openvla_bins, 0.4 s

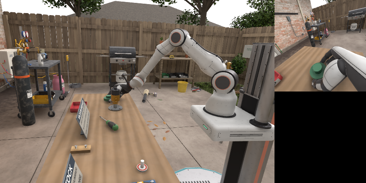R -223 55 1349, -68 73 -5, -36 -27 89, 45, tips 22 20 177, 22 110 178, 9 63 89, -14 60 80, -31 59 72. Camera 460, 4 -96 -28

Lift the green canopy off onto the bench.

128 124 128 127 128 127 93 127 105 131 126 148 131 128 128 128 128 128 128 128 128 128
